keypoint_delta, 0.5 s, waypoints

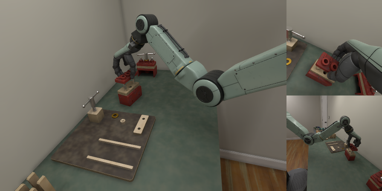R -115 334 721, -2 100 1, -85 -2 53, 51, tips 18 22 149, 31 93 150, 8 93 150, -13 52 67. Base. Camera 1302, -5 54 84, 100 9 0

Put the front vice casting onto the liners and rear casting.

R501503497488500512513500496t503538489i499481496m499480494r500500500 B500500500
